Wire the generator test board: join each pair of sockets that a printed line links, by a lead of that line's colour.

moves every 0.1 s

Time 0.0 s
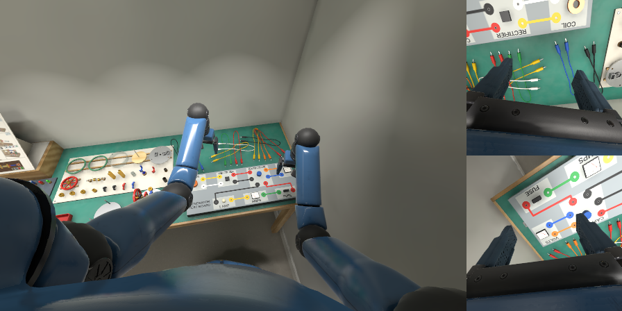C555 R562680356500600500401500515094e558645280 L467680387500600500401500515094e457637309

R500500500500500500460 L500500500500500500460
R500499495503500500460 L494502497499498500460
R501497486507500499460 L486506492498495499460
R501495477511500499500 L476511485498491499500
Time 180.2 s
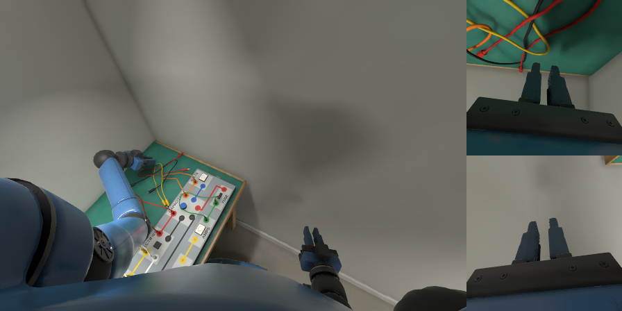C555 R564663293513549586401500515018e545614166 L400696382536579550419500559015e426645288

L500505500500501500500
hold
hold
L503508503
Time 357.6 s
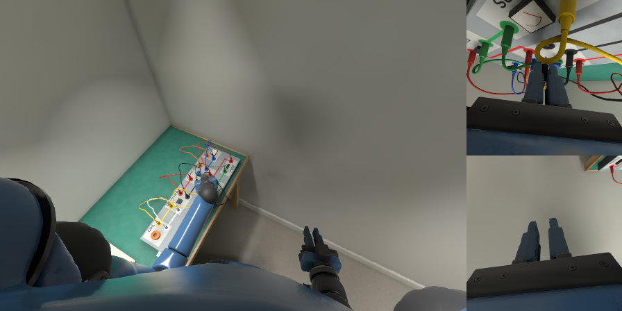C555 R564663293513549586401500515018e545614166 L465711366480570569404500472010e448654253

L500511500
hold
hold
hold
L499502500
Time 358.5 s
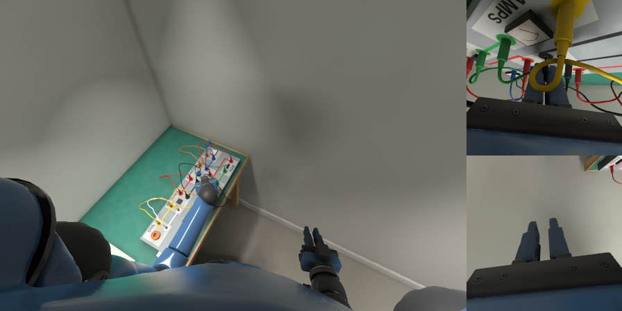C555 R564663293513549586401500515018e545614166 L465714366480570569404500472010e448654253

L500504500
hold
L500502500499500500500
hold
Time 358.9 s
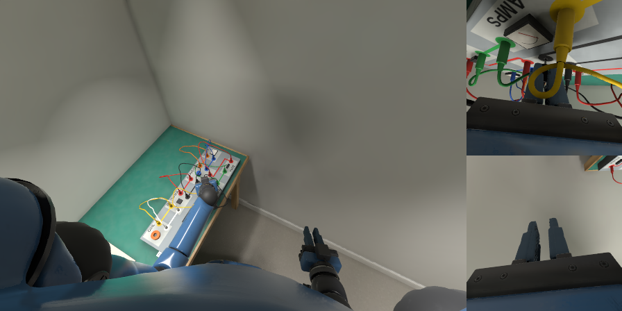C555 R564663293513549586401500515018e545614166 L465715366480570569404500472010e448654254

hold
L500506500
L500511500499500500500
L500512500498500499500
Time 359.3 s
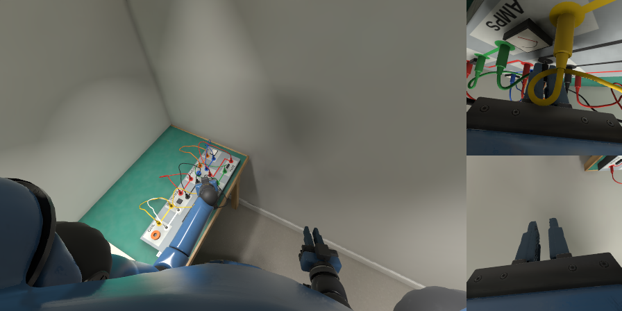C555 R564663293513549586401500515018e545614166 L465717367480570569404500472010e448654255

L500512500496500499500
L500512500497500499500
L500510500499500500500
L500505499500500500500
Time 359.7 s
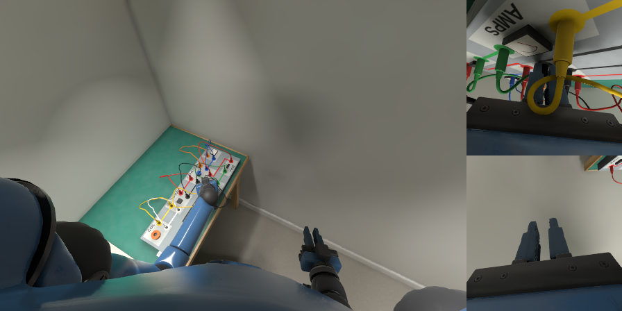C555 R564663294513549586401500515018e545614167 L465718367480570569404500472010e449654256

L500500499
hold
hold
hold
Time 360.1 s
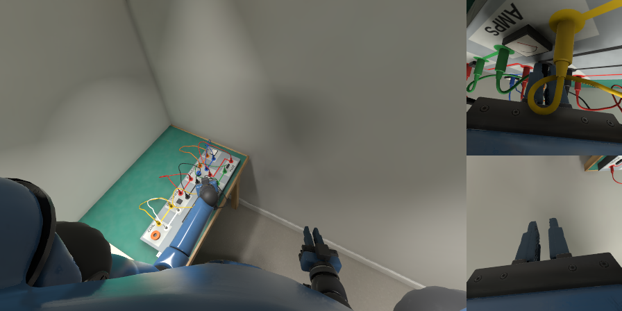C555 R564663293513549586401500515018e545614166 L465718366480570568404500472010e449654254

L500499500500500500510
L500499500500500500508
hold
L500500499
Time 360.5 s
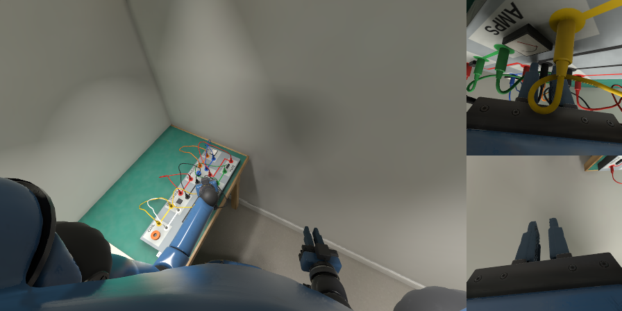C555 R564663293513549586401500515018e545614166 L465717366480570568404500472020e449654254

L500499498
L502493494
L503485489
L502475485
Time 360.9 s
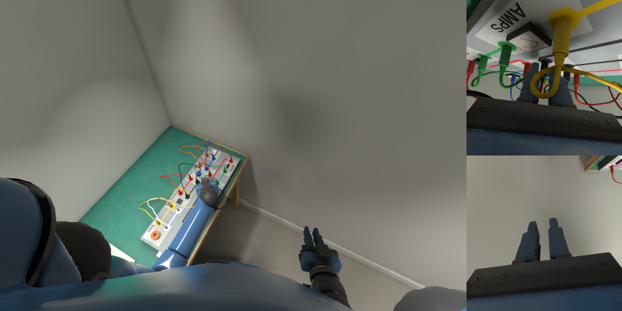C555 R564663293513549586401500515018e545614166 L465714363480570568404500472018e447654251

L501467483500500500540
L502460484500500500540
L504457487500500500540
L512456493500500500540
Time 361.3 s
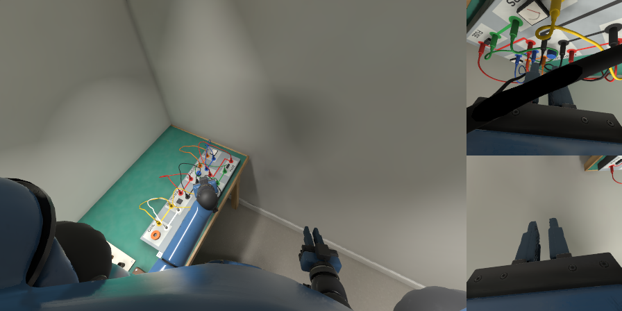C555 R564663293513549586401500515018e545614166 L467697357480570568404500472021e444653244

L519458498500500500540
L522461501500500500540
L521465500500500500540
L518470500500500500536
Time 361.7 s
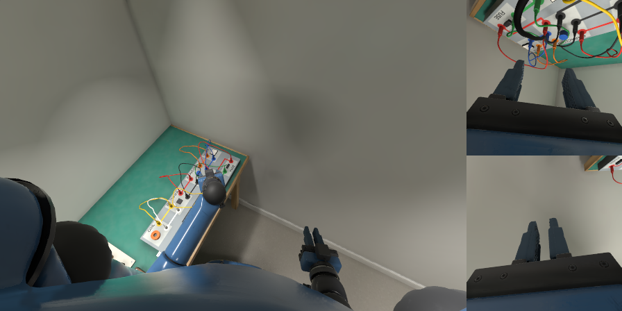C555 R564663293513549586401500515018e545614166 L475680356481570568404501472068e445654249

L514476500
L507486500
L502495500
L500500500
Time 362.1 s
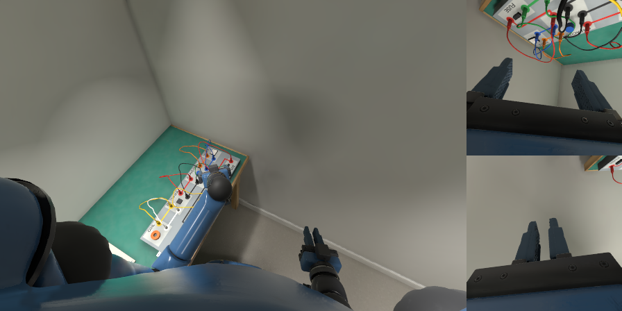C555 R564663293513549586401500515018e545614166 L479673356481570568404500472094e446654252

hold
hold
hold
hold
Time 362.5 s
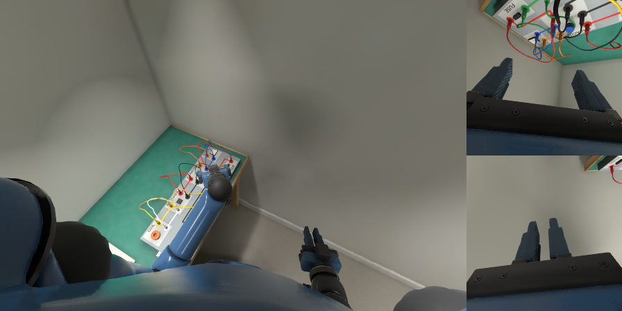C555 R564663293513549586401500515018e545614166 L479673356481570568404501472094e446654252

hold
hold
hold
hold
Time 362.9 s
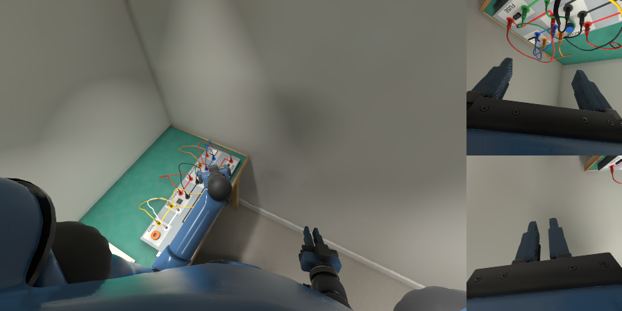C555 R564663293513549586401500515018e545614166 L479673356481570568404501472094e446654252

done
